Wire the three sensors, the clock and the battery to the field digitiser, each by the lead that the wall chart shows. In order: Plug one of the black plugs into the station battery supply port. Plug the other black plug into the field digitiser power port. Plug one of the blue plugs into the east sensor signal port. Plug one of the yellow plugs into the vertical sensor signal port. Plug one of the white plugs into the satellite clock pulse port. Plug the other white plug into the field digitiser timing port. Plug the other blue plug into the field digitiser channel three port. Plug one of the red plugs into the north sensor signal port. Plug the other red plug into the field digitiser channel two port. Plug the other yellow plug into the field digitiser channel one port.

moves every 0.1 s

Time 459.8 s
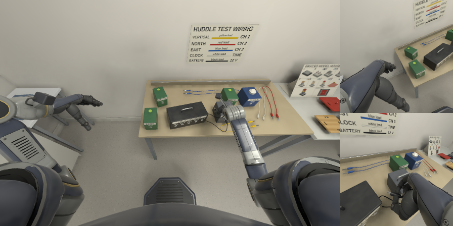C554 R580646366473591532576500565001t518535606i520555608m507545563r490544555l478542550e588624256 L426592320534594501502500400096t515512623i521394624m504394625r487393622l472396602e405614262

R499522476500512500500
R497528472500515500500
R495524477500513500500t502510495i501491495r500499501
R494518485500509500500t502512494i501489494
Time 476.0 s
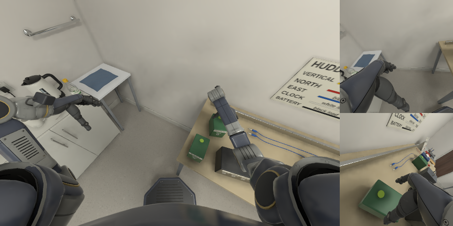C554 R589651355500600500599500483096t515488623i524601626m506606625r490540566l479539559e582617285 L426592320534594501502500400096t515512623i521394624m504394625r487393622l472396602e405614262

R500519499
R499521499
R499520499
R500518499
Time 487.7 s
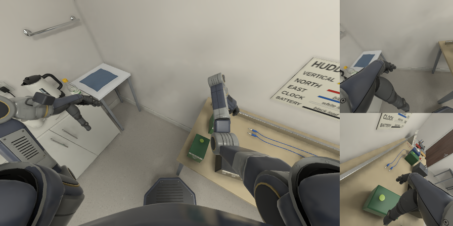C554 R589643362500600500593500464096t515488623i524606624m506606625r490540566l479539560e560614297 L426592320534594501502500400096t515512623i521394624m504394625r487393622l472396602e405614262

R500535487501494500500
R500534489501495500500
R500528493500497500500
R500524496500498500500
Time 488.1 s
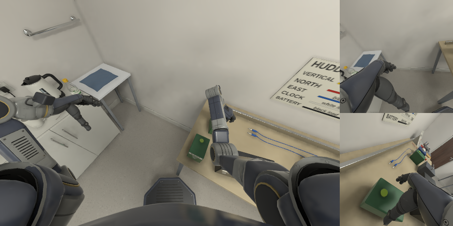C554 R588656359500600500596500471096t515488623i524606624m506606625r490540566l479539560e559620289 L426592320534594501502500400096t515512623i521394624m504394625r487393622l472396602e405614262

R500521498
R500519498
R500515498
R500508499
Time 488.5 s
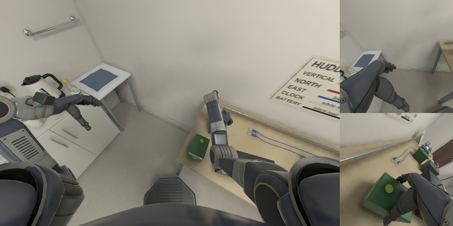C554 R588665358500600500596500472096t515486622i524606624m506606625r490540566l479539560e559621287 L426592320534594501502500400096t515512623i521394624m504394625r487393622l472396602e405614262

R501504498t500502501
hold
Rt500503501
Rt500504501i500492502m500495500
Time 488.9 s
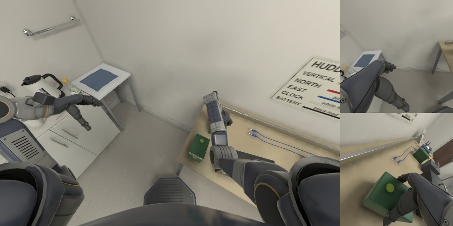C554 R588666358500600500596500472096t515485622i524606624m506606625r490540566l479539560e559621287 L426592320534594501502500400096t515512623i521394624m504394625r487393622l472396602e405614262

Ri500490501
Ri500496501m500495500
Rt500505502m500495500
Rm500495500
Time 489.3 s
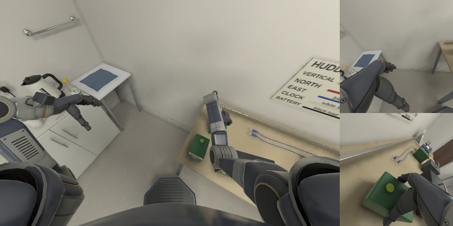C554 R588666358500600501596500472096t515485622i524603625m506599625r490540566l479539560e559621287 L426592320534594501502500400096t515512623i521394624m504394625r487393622l472396602e405614262

Rm500495500
Rt500510503i499495501m500497500
Rt500523505i499488502m500491500r500501498l500501498
Rt500537506i499482503m500485500r500500497l501500497
Rt500541505i499481503m500481500l501501497
R502500499t500536503i499481503m500481499r500500497l501501497
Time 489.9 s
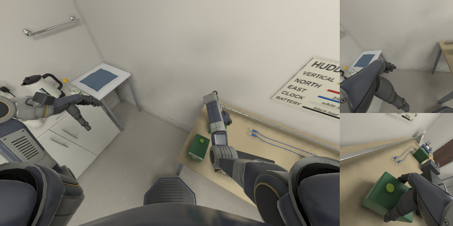C554 R588666358500600501596500472091t516492624i524599625m506597625r490540563l479539557e559621287 L426592320534594501502500400096t515512623i521394624m504394625r487393622l472396602e405614262

R502496499m500480499r500500497
R502492498t500534503l500500498
R502487499i499480502r500500497l500500498
R501483499
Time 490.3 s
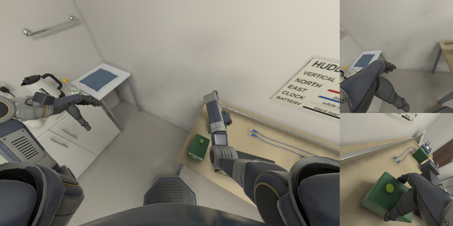C554 R588665357500600499596500472089t516493625i524599626m506597626r490540560l479540554e558621286 L426592320534594500502500400096t515512623i521394624m504394625r487393622l472396602e405614261

R501479499t500536502i498482502m500483498r500501497l500501498
R500477500
R499476500
R499482500r499501498l500501498
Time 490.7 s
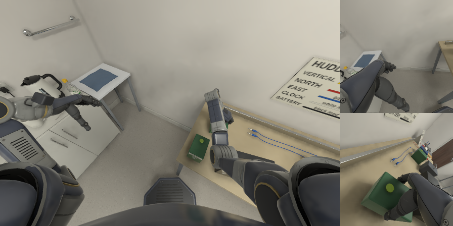C554 R588660357500600500596500472087t516496625i524599625m506597626r490541558l479541552e558621286 L426592320534594501502500400096t515512623i521394624m504394625r487393622l472396602e404614261

hold
R500493499500500500500
R500492500r500502499
R499493505501503500500
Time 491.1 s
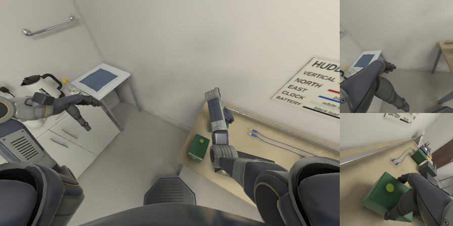C554 R588660357500600499596500472087t516496625i524599625m506597626r490542556l478542551e558621287 L426592320534594500502500400096t515512623i521394624m504394625r487393622l472396602e404614261

R499495510501506500500
R498497513500507500500
R499498512500507500500
R499499507501505500500
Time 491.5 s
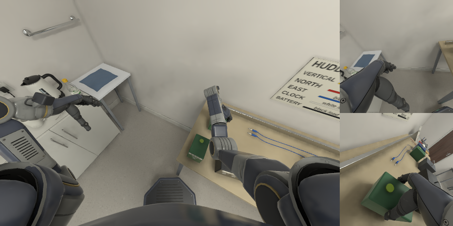C554 R588662363499600499593500463087t516496625i524599625m506598626r490543556l478542551e558616294 L426592320534594501502500400096t515512623i521394624m504394625r487393622l472396602e405614261

R499500502
R499501499
R499500498
hold
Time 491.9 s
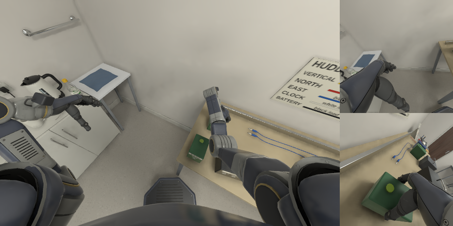C554 R588666364499600500592501461087t515496625i523599625m506598626r490543556l478542551e558615295 L426592320534594501502500400096t515512623i521394624m504394625r487393622l472396602e405614261

hold
hold
hold
R500500498t500525502i499486502m500486499
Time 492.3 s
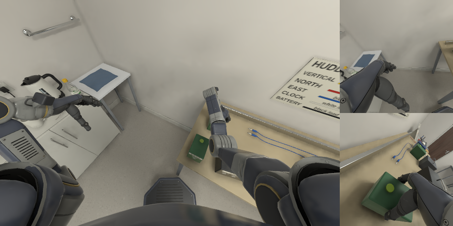C554 R588666364500600500592500461087t515496625i523599625m506598626r490543556l478542551e558615295 L426592320534594501502500400096t515512623i521394624m504394625r487393622l472396602e405614261

Rt500508501i500495501m500495500
Rt501500500i500501500m500501500
Rt500498500i500502500m500502500
Rt500498500i500500501m500503500
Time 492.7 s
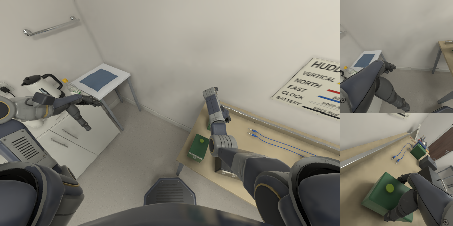C554 R588666365500600500592500461093t516492624i523602625m506599626r490543556l478542551e558615296 L426592320534594501502500400096t515512623i521394624m504394625r487393622l472396602e405614262

Rt500498499i500502500m500504500
Rt500498499i500503499m500506500r500498504l500498504
Rt500498499i500503499l500499503
Rr500498507l501498506
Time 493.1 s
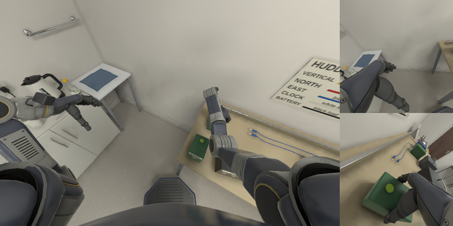C554 R588666365500600500592500461096t515489623i524606624m506605626r490541559l478540553e558615296 L426592320534594501502500400096t515512623i521394624m504394625r487393622l472396602e405614262

Ri500501500r500500504l500499503
Rr500500502l500500503
Rr500500502l500500502
Ri500498501r500500502
hold
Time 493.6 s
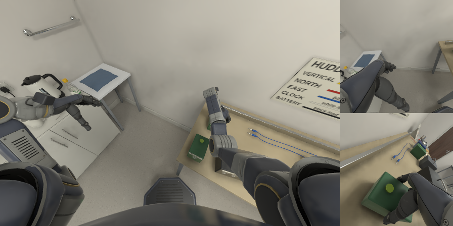C554 R588666364500600500592500461096t515488623i524607624m506606626r490541563l478540558e558615296 L426592320534594501502500400096t515512623i521394624m504394625r487393622l472396602e405614262

Rr500500502l501500501
Ri500498501
hold
Ri500498501r500499501l500500501
hold
hold
Ri499497501
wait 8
Ri500499500
hold
hold
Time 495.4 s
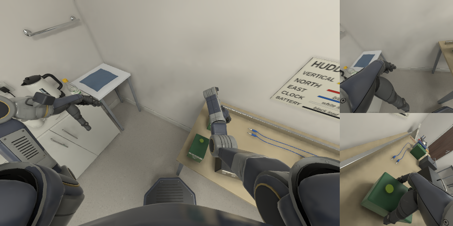C554 R588666364500600500592500461096t515488623i524605624m506606626r490540566l479539560e558615296 L426592320534594501502500400096t515512623i521394624m504394625r487393622l472396602e405614262

R499500500500500500500
hold
hold
hold
Ri501500500
hold
hold
hold
hold
hold
hold
Ri500499500
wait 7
Ri500500499
Ri500501499
hold
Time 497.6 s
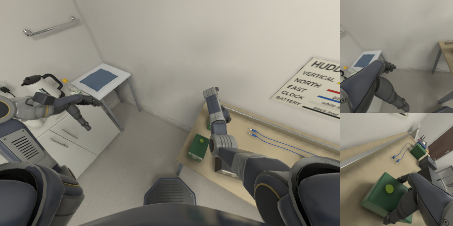C554 R588666365500600500592500461096t515488623i524605624m506606626r490540566l479539560e558615297 L426592320534594501502500400096t515512623i521394624m504394625r487393622l472396602e405614262

R499498499i500502499
R499491499
R499481500i501503498
R499468500
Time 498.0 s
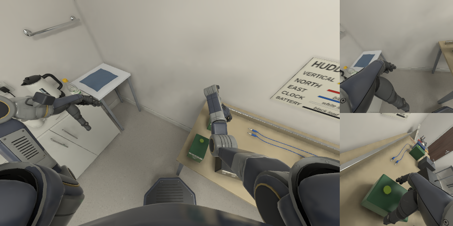C554 R588660365500600500592500461096t515488623i524604625m506606626r490540566l479539560e558615296 L426592320534594501502500400096t515512623i521394624m504394625r487393622l472396602e405614262

R500459499i500503499
R501457498i500502499
R502460498
R501469499
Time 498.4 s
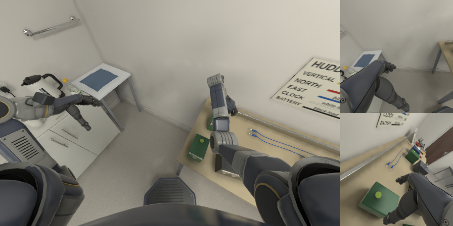C554 R588644365500600500592500461096t515488623i524603625m506606626r490540566l479539560e559613299 L426592320534594501502500400096t515512623i521394624m504394625r487393622l472396602e405614262

R501480499
R501491499
R501497499i500504499
hold
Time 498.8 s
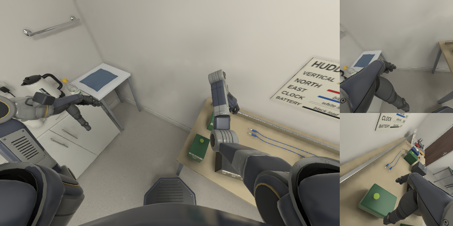C554 R588638364500600500592500461096t515488623i524604625m506606626r490540566l479539560e559611301 L426592320534594501502500400096t515512623i521394624m504394625r487393622l472396602e405614262

hold
hold
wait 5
R501499500
R502497502501498502500
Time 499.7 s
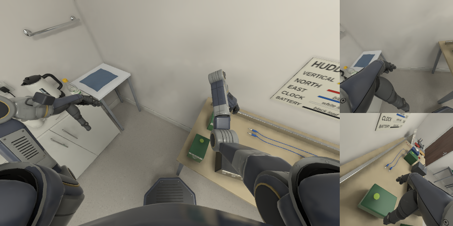C554 R588638365499600500592501461096t515488623i524606624m506606626r490540566l479539560e559611301 L426592320534594501502500400096t515512623i521394624m504394625r487393622l472396602e405614262

R504494504502495503500e509498501
R506490506503492505500e515498501
R508487509504488506500e517497501
R509484511505485507500e520495501
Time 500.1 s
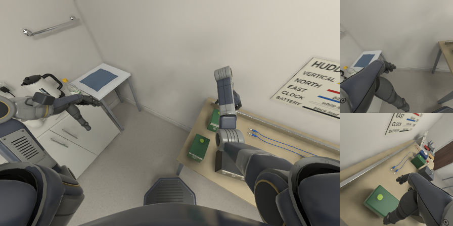C554 R590634368493600504596508473096t515488623i524606624m506606626r490540566l479539560e565610301 L426592320534594501502500400096t515512623i521394624m504394625r487393622l472396602e405614262

R509481512505482507500e524494500
R509478511505479506500e528494499
R508475510506476505500e531494496
R507474507506472504500e533493492
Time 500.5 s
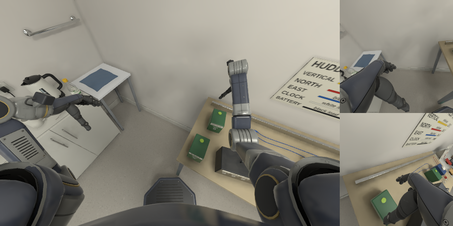C554 R594623374480598507598519511096t515488623i524606624m506606626r490540566l479539560e577608300 L426592320534594501502500400096t515512623i521394624m504394625r487393622l472396602e405614262

R505473502506470503500e535492489
R504473497507470503500e537492485
R505471492508471502500e538491481
R507468487509474502500e537491478
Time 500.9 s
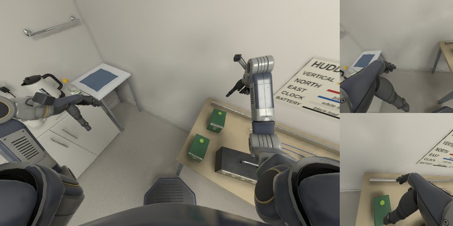C554 R595611373475596507582518555096t515488623i524606624m506606626r490540566l479539560e593605293 L426592320534594501502500400096t515512623i521394624m504394625r487393622l472396602e405614262

R506468481510477502500e536491474
R503469476510478502500e534491470
R499472471509478501500e531490467
R494476467508478500500e528490464
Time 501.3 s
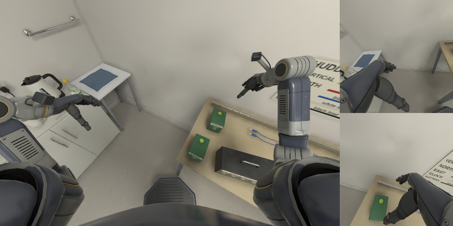C554 R596599364471595511561510579096t515488623i524606624m506606626r490540566l479539560e608600280 L426592320534594501502500400096t515512623i521394624m504394625r487393622l472396602e405614262

R490480464507478499500e524490463
R487485462505479499500e520491462
R484490461503481500500e516491463
R482493462502482500500e513491464
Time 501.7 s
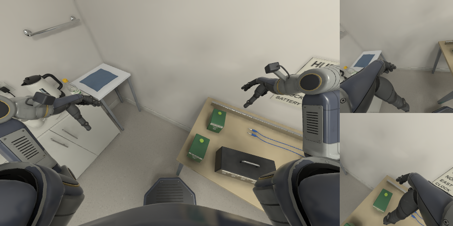C554 R589593346469595508529501596096t515488623i524606624m506606626r490540566l479539560e617596263 L426592321534594501502500400096t515512623i521394624m504394625r487393622l472396602e405614262

R481496463502483500500e510491465
R482497466501485501500e507493468
R483499469500487502500e504494473
R484500472500489502500e502495477
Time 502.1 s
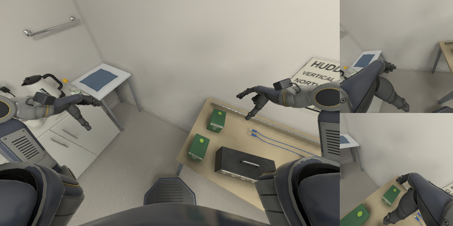C554 R581592331467595503507500600096t515488623i524606624m506606626r490540566l479539560e621593249 L426592321534594501502500400096t515512623i521394624m504394625r487393622l472396602e405614262

R486500477500491501500e501496481
R489500483500493501500e501496486
R493500488500496501500e500498491
R496500493499498501500e500499496
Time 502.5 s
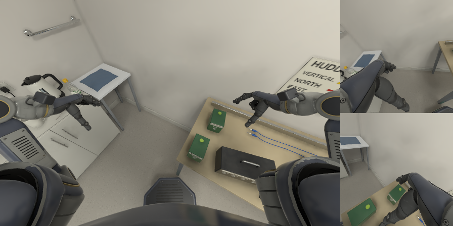C554 R577592324466594500499500600096t515488623i524606624m506606626r490540566l479539560e621592242 L426592321534594501502500400096t515512623i521394624m504394625r487393622l472396602e405614262

Re501498499
hold
hold
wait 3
Ri498500500m499486500
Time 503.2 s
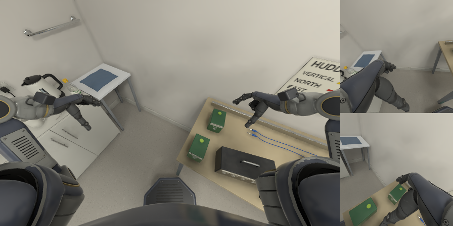C554 R577592324466594499498500600096t515488623i523606624m506606626r490540566l479539560e621591241 L426592321534594501502500400096t515512623i521394624m504394625r487393622l472396602e405614262

Ri495500500m499459489
Ri493500499m499444466
Ri494500499m501455452
Rm501478462
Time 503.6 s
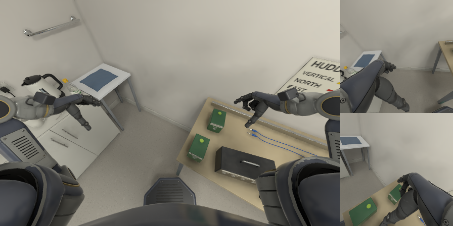C554 R577592324466594499498500600073t515488623i516605623m505546586r490540566l479539560e621591241 L426592321534594501502500400096t515512623i521394624m504394625r487393622l472396602e405614262

Ri498500500
Rm500499494
hold
hold
B498496499
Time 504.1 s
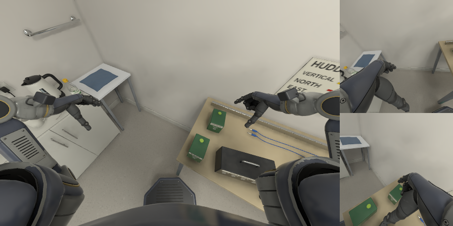C554 R577592324466594499498500600071t515488623i515605624m506544575r490540566l479539560e621591241 L426592321534594501502500400096t515512623i521394624m504394625r487393622l472396602e405614262

B492486495
B485473490
B479462486
R509500495501500501500 B474455484
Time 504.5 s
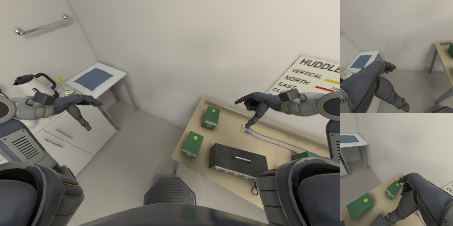C554 R578592323467594499498501600071t515488623i515605624m506544575r490540566l479539560e627591237 L427593320535594500502500400096t515512623i521394624m504394625r487393622l472396602e411614260

B472451482
B472450482
B474454483
B477461486
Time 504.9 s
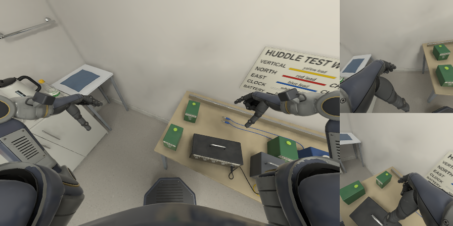C554 R576592324466594499498500600071t515488623i515605624m506544575r490540566l479539560e620592242 L426592321534594501502500400096t515512623i521394624m504394625r487393622l472396602e403614263

B483470489
B490481493
B496493497
hold
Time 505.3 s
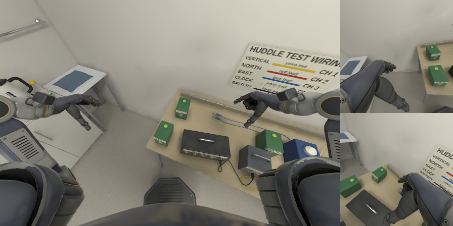C554 R576592325465594500498500600071t515488623i515605624m506544575r490540566l479539560e619591243 L425592321533594501502500400096t515512623i521394624m504394625r487393622l472396602e403614263

hold
hold
hold
hold
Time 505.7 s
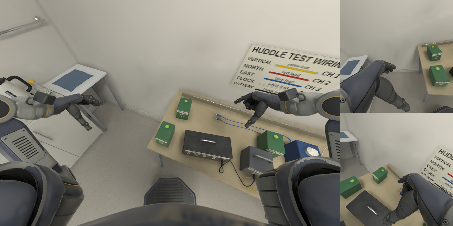C554 R577592324466594499498500600071t515488623i515605624m506544575r490540566l479539560e622591241 L426593321534594500502500400096t515512623i521394624m504394625r487393622l472396602e406614262

hold
hold
hold
hold
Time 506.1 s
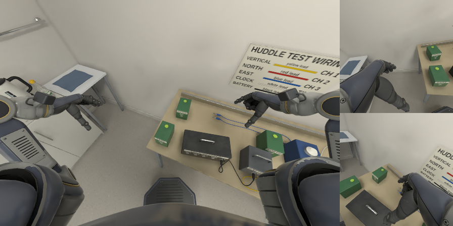C554 R577592324466594499498500600071t515488623i515605624m506544575r490540566l479539560e621591241 L426592321534594501502500400096t515512623i521394624m504394625r487393622l472396602e405614262

hold
hold
hold
hold
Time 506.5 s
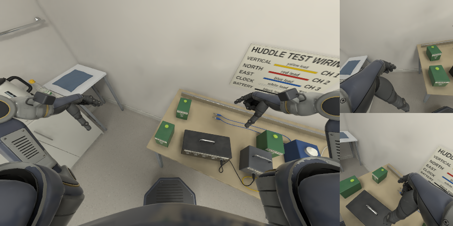C554 R577592324466594499498500600071t515488623i515605624m506544575r490540566l479539560e621591241 L426592321534594501502500400096t515512623i521394624m504394625r487393622l472396602e405614262

hold
hold
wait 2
R503506502500501500500t500511502i500490502
R505515507500502500500
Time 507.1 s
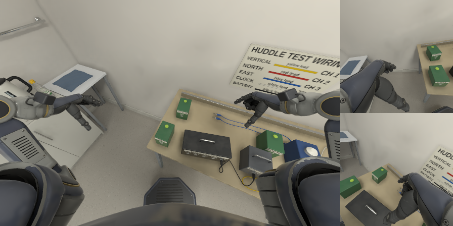C554 R577593324466594499498500600071t515488623i515605624m506544575r490540566l479539560e621592241 L426592321534594501502500400096t515512623i521394624m504394625r487393622l472396602e405614262

R508524512500504501500i500491501
R511532516500505501500t500505500i500495500
R514539520501506501500t500504500i500496500e485521497
R516544523501507501500t500504500i500496500e484520498
